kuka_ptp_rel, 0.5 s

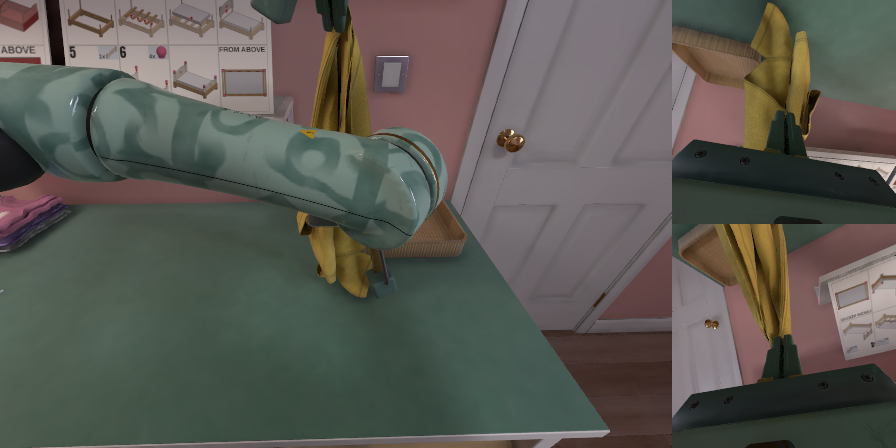R joints 155 4 -107 75 -117 92 -127, 592 2 486, 83 -7 -56, 14 99 8, 3. L joints 125 7 -98 107 100 -115 141, 540 -13 248, 77 11 -63, -9 99 7, 3. Torso joints 248. Base. Head 0 36. Camera 193 0 479, 81 0 -58, 0 -100 0

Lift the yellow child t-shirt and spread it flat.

R: PTP_REL {A1 -0.75, A2 3.20, A3 1.80, A4 0.44, A5 -0.88, A6 0.19, A7 12.26}
R: GRIP(1.4)
L: PTP_REL {A1 1.42, A2 8.26, A3 1.68, A4 6.19, A5 -0.35, A6 -1.28, A7 -18.82}
L: GRIP(1.9)
